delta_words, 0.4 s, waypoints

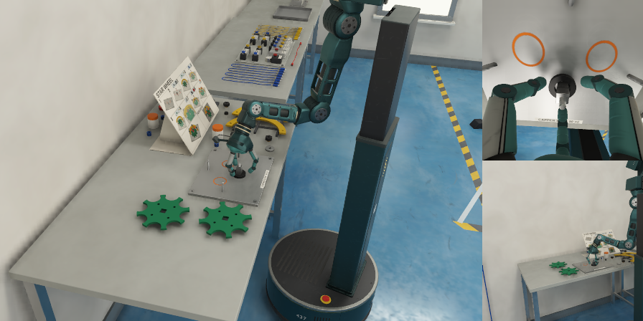R 15 1011 1449, 0 100 0, 62 0 78, 66, tips 0 -39 152, 37 21 152, -36 21 152. Base. Camera 1053, 1 56 83, 100 -2 0

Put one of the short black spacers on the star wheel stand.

R up 48 ccw 1 close 3t500501500i497499500m502499500
